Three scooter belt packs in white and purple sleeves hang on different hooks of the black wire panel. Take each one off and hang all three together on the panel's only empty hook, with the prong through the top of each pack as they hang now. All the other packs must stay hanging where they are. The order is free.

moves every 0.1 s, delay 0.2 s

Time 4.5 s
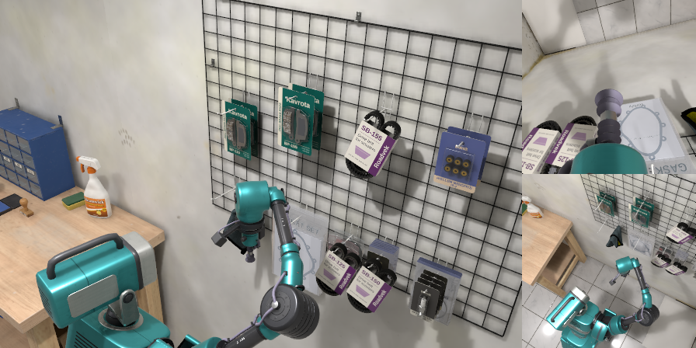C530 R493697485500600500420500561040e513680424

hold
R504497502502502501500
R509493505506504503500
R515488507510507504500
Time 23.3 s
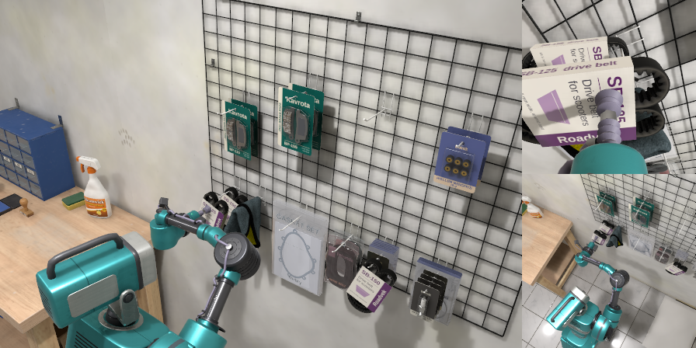C530 R460709560560505580520402491000e485690479

R516504520
R517503522
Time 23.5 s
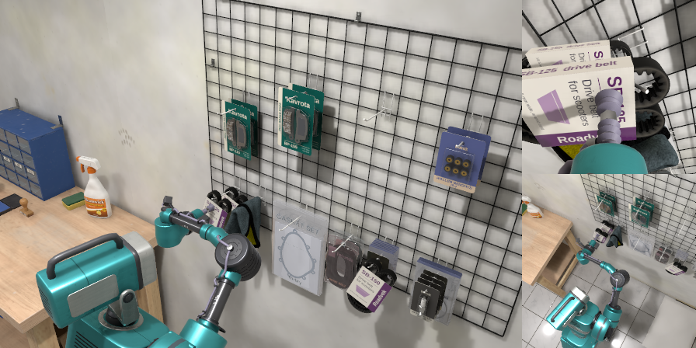C530 R463710564560505580520402492000e486692480

R513505517
R506507509
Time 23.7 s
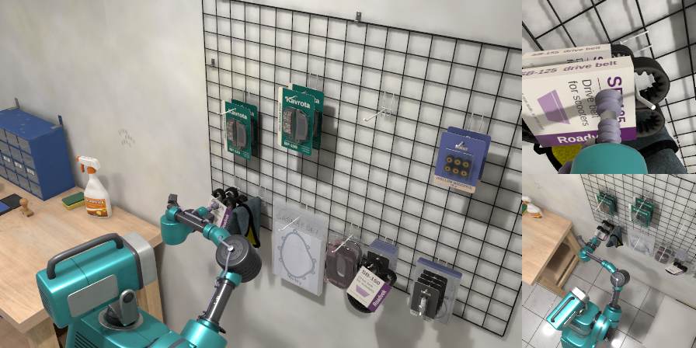C530 R466710568560505580520402492000e486694481

R502505503
hold
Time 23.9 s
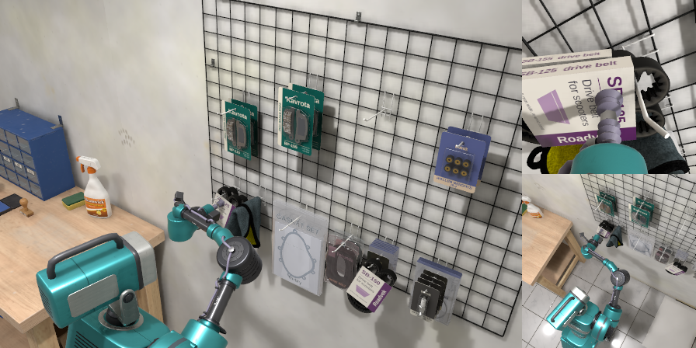C530 R470712572560505580520402491000e486696482

R500500500
hold
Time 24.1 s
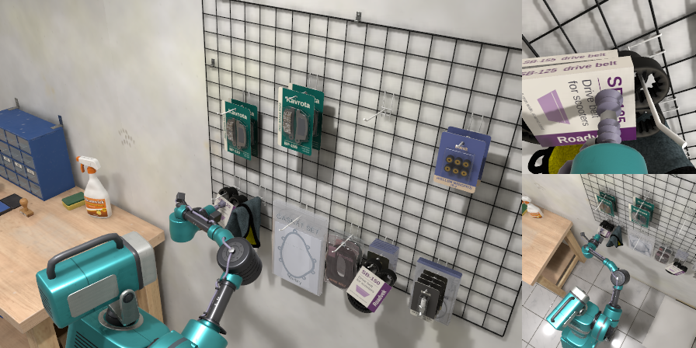C530 R470713573560505580520402491000e486697483

R499500500499500500530
hold
R500500500
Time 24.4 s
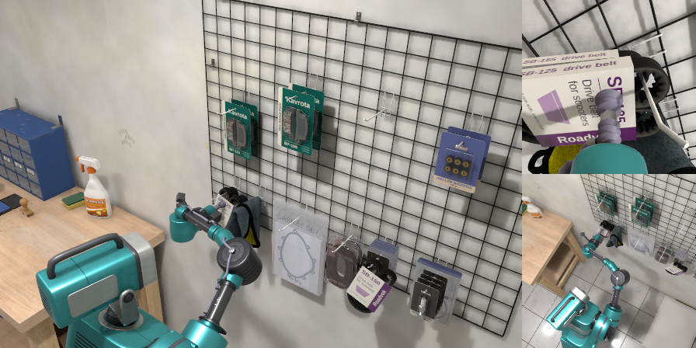C530 R470713573560505580520402492000e486697483

hold
hold
